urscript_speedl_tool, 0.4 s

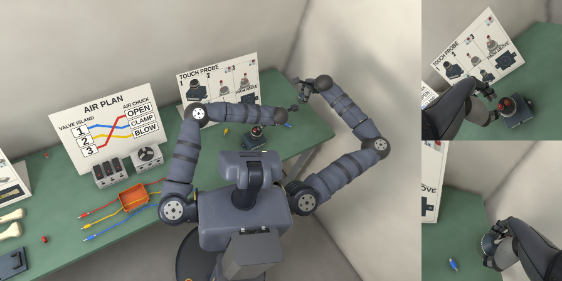R 499 988 903, 0 100 0, 19 0 98, 49, tips 15 16 124, 21 80 125, 4 79 125, -13 74 122, -28 76 109. L 264 1016 746, 0 100 0, 48 0 -88, 23, tips 15 -28 124, 23 -66 126, 7 -66 126, -10 -40 66, -21 -39 60. Base. Camera 1170, 5 84 54, 100 -5 0

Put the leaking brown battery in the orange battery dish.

speedl(in_tool([0.000, 0.000, 0.000, 0.00, 0.00, 0.00]), a=5) # right
rq_move(166) # right
set_thumb([0.000, 0.000, 0.000]) # right
set_index([0.000, 0.000, 0.000]) # right
set_middle([0.000, 0.000, 0.000]) # right
set_ring([0.000, 0.000, 0.000]) # right
set_little([0.000, 0.000, 0.000]) # right
speedl(in_tool([0.048, 0.002, 0.033, 0.00, 0.00, 0.00]), a=5) # left
rq_move(193) # left
set_thumb([0.000, 0.000, 0.000]) # left
set_index([0.000, 0.000, 0.000]) # left
set_middle([0.000, 0.000, 0.000]) # left
set_ring([0.000, 0.000, 0.000]) # left
set_little([0.000, 0.000, 0.000]) # left
set_base([0.000, 0.000, 0.000])
